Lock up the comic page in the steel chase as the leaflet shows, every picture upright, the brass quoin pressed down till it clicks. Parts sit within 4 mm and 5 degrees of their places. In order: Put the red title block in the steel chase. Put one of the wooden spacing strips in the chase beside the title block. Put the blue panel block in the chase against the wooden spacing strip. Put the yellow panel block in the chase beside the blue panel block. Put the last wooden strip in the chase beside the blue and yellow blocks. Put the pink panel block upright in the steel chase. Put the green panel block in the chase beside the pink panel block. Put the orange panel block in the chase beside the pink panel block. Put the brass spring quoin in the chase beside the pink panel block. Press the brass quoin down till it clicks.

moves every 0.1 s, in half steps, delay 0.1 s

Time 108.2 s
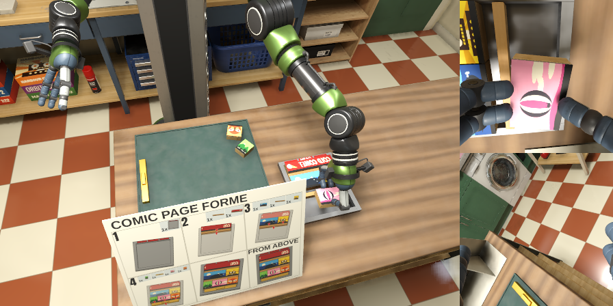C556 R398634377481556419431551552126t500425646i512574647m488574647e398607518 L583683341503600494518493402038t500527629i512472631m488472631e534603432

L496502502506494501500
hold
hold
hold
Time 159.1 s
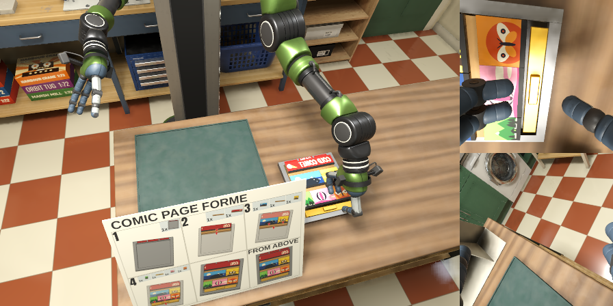C556 R412644381481556419431551552126t500425646i512574647m488574647e413616522 L589681338506599488524487404047t500533632i512470634m488469633e542616438

L566408545428510503500
L561416538441508508500
L551436529457506509500
L533456518473504507500
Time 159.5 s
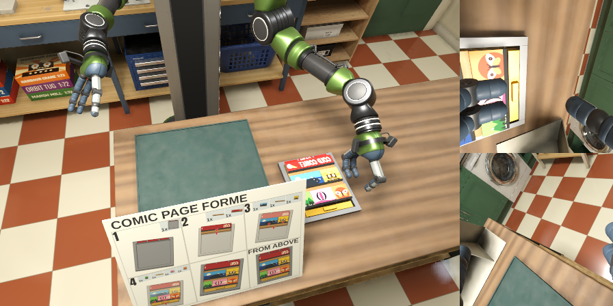C556 R412644382481556419431551552126t500425646i512574647m488574647e413617522 L599666344504585448519448417052t500535632i512466634m488466633e540622455

L517478510485502505500
hold
hold
hold
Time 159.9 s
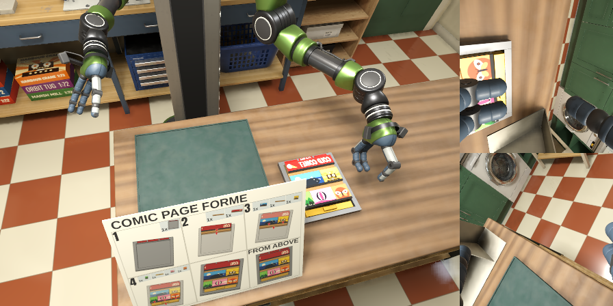C556 R412644381481556419431551552126t500425646i512574647m488574647e413617522 L604660346501578438520439423052t500535632i512466634m488466633e541623457

hold
hold
hold
hold
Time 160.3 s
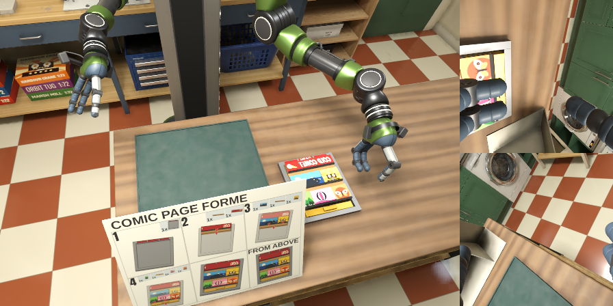C556 R412644381481556419431551552126t500425646i512574647m488574647e413617522 L604660346501578438520439423052t500535632i512466634m488466633e541623457

hold
hold
hold
